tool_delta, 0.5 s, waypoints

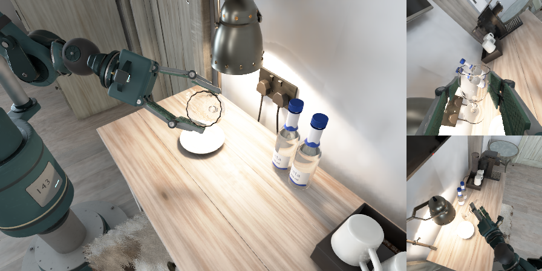R -21 369 469, 91 32 -28, -42 76 -49, 81. Camera 1383, -4 70 72, 100 6 0

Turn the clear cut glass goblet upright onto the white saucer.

R451494471501487469484
